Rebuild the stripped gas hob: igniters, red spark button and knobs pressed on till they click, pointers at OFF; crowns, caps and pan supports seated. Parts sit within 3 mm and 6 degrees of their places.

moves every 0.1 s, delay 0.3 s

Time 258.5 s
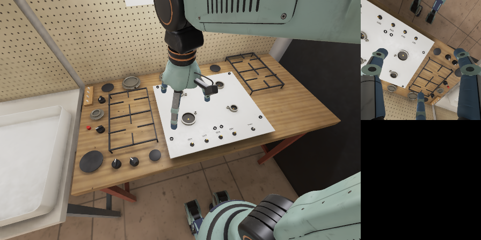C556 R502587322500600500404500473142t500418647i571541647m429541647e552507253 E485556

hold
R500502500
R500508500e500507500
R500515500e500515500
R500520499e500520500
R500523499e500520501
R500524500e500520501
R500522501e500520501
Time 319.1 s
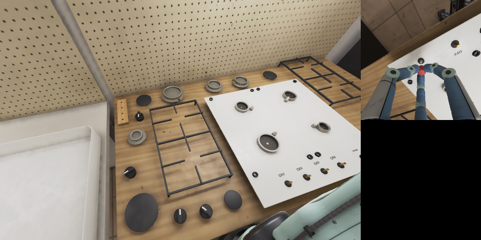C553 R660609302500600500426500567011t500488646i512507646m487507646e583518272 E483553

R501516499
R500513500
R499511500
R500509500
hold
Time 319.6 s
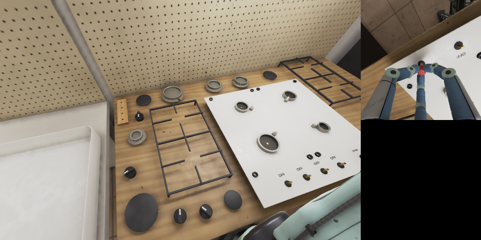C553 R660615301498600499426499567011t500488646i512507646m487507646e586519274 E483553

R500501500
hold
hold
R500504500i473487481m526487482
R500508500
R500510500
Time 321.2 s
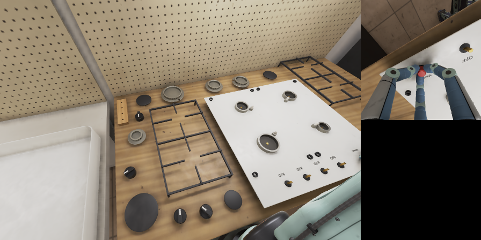C553 R660619301498600499426499567010t500488646i512508646m487505645e587520274 E483553

R500508499
R500511499t500523485
R500513499
R500513499i470482476m529485478
R499507499
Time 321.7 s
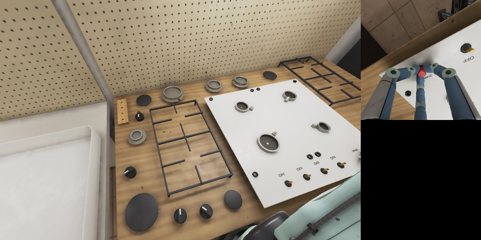C553 R661620302499600500426499567009t500489645i512508646m488506644e587520275 E483553

R499501499
R499499499
R499498500
hold
hold
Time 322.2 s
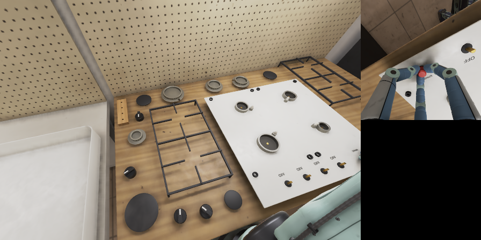C553 R660620301499600500426499567009t500490645i512508645m488506645e587520274 E483553

R500498500t500512493i484490490m516492490
R500497499t500500499i499500500m501500500
Rt500498500i502501500m498501500
R499497500t500496500i503502500m497502500
R500496500t500488501i509505500m492505500
R499494500t500473501i521511500m479513500
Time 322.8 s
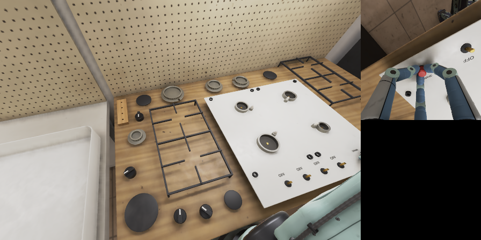C553 R660620301498600499426499567014t500487645i514509646m486507646e587520274 E483553

R497488501500501501500t500470500i524513500m476515500
R491480502500504501500t500479500i518510500m482511500
R477477506500510500500m491506500
R461480510499515500500
R452487512499517500500
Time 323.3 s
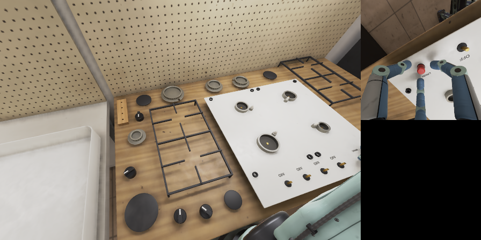C553 R658614302498600500428499569069t500456646i536521646m463521646e584519273 E483553

R449493513500517500500
R448497513500518500500
R448499512500518501500
R448500513500518501500
R447500513500518501500
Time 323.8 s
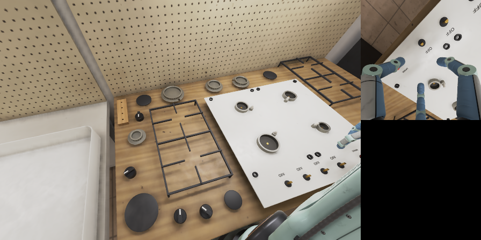C553 R634607308499600499453500588075t500454646i539523646m460523646e564512268 E483553

R448500513500518501500
R448500513500517501500
R448500513500518501500
R448500513500518501500
R447501513500518501500
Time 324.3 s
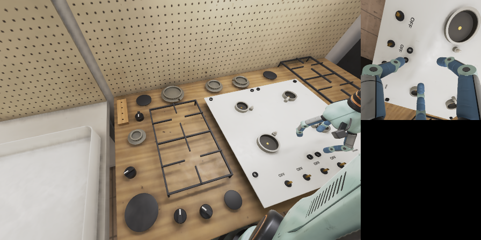C553 R605607315499600499485500599075t500454646i539523646m460523646e548509259 E483553

R448501514500517501500
R448500514500518501500
R448500514500518501500
R448500513500518501500
R447500514500518501500
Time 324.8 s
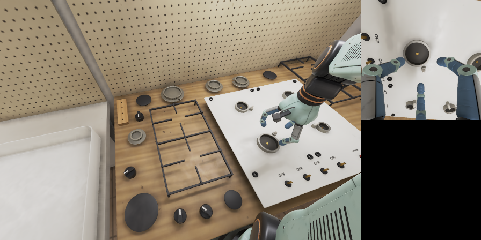C553 R580607321500600499515501599075t500454646i539523646m460523646e544508249 E483553

R447500514500518501500
R447500514500518501500
R447500514500518501500
R448501514500517501500
R447501514500517501500
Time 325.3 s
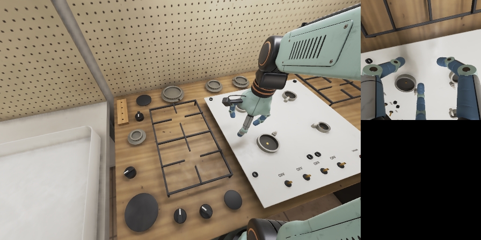C553 R551607327500600499547501588075t500454646i539523646m460523646e548508249 E483553

R447501514500518501500
R447500514501518501500
R447500514501518501500
R447500514500518501500
R447501514500518501500
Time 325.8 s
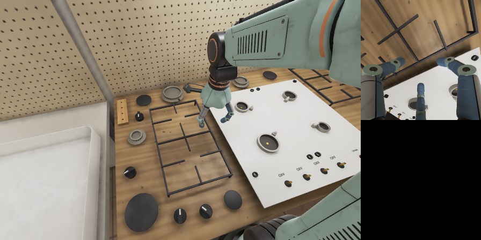C553 R523607334500600499574500567075t500454646i539523646m460523646e548510260 E483553

R446501514500518501500
R447501514500517501500
R448501514500517501500
R448501514500518501500
R448504514500518500500
